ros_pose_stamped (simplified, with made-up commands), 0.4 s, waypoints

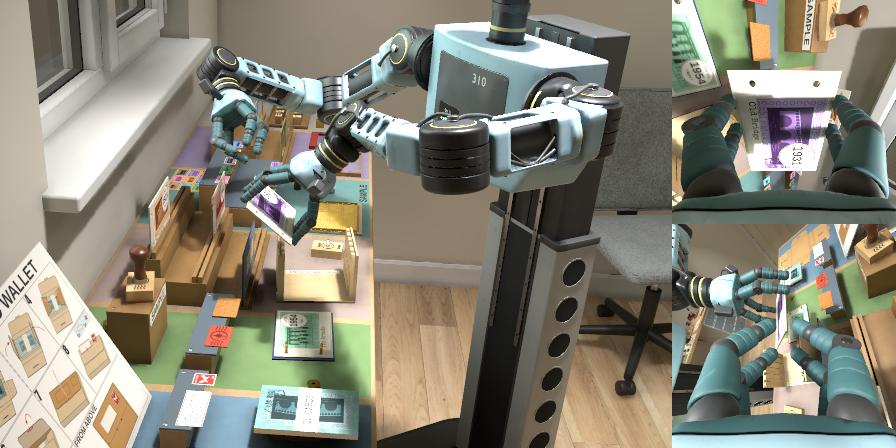R 438 -243 277, 8 88 -47, 70 -38 -60, 15, tips 19 -15 131, 19 16 131, -19 15 131, -19 -15 131. L 443 -89 211, 58 -30 -76, 67 -36 65, 97, tips 19 57 132, 19 -57 133, -19 -57 133, -19 57 133. Base. Camera 959 1081 795, -44 -79 -42, -89 46 6
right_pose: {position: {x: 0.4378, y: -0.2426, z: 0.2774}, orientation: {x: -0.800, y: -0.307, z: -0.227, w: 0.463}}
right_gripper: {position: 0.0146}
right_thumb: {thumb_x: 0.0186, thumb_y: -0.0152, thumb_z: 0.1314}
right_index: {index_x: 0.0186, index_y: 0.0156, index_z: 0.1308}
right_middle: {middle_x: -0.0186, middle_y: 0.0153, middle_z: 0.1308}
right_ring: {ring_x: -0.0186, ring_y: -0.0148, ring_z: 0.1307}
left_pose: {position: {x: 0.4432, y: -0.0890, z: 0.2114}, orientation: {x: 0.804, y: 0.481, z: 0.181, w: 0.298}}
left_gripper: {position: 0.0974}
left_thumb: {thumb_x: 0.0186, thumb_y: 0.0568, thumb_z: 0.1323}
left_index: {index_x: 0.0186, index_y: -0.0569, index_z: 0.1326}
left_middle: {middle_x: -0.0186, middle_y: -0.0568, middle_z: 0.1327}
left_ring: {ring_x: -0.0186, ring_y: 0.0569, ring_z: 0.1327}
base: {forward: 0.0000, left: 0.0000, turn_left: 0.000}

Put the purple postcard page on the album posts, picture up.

right_pose: {position: {x: 0.5359, y: -0.3029, z: 0.2675}, orientation: {x: -0.785, y: -0.416, z: -0.353, w: 0.295}}
right_gripper: {position: 0.0144}
right_thumb: {thumb_x: 0.0186, thumb_y: -0.0151, thumb_z: 0.1314}
right_index: {index_x: 0.0186, index_y: 0.0155, index_z: 0.1309}
right_middle: {middle_x: -0.0186, middle_y: 0.0155, middle_z: 0.1311}
right_ring: {ring_x: -0.0186, ring_y: -0.0146, ring_z: 0.1301}
left_pose: {position: {x: 0.4321, y: -0.0177, z: 0.1331}, orientation: {x: 0.844, y: 0.523, z: 0.061, w: 0.102}}
left_gripper: {position: 0.0825}
left_thumb: {thumb_x: 0.0186, thumb_y: 0.0481, thumb_z: 0.1340}
left_index: {index_x: 0.0186, index_y: -0.0430, index_z: 0.1350}
left_middle: {middle_x: -0.0186, middle_y: -0.0431, middle_z: 0.1351}
left_ring: {ring_x: -0.0186, ring_y: 0.0428, ring_z: 0.1352}
base: {forward: -0.0001, left: 0.0001, turn_left: 0.000}
